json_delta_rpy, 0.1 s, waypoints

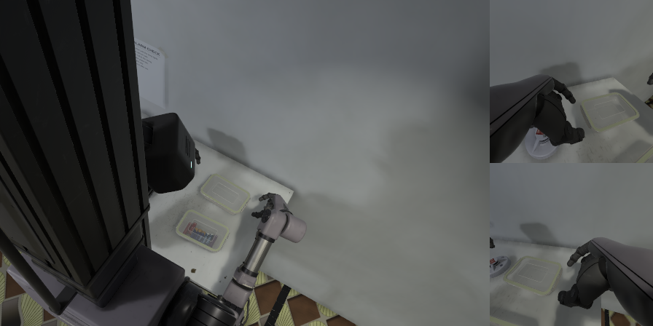R 549 -163 134, -4 62 -79, 100 -3 -8, 33, tips 15 14 124, 23 79 126, 5 44 74, -11 40 66, -27 38 60. L 564 124 134, -11 -60 -79, -99 9 8, 32, tips 15 -14 124, 23 -79 126, 5 -43 74, -11 -40 66, -27 -38 60. Base. Camera -171 -275 1406, 55 16 -82, 46 -88 14

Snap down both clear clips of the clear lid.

{"done": true}
